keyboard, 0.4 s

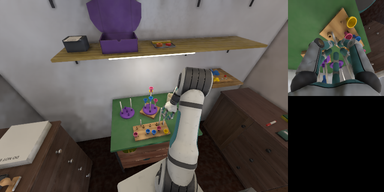R 187 733 581, -27 96 -12, -96 -28 -10, 25, tips 0 -21 147, 19 -6 146, 12 16 147, -12 17 147, -20 -6 147. Base. Camera 1669, 0 66 76, 100 0 0

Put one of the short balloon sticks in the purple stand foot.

> a1 f3
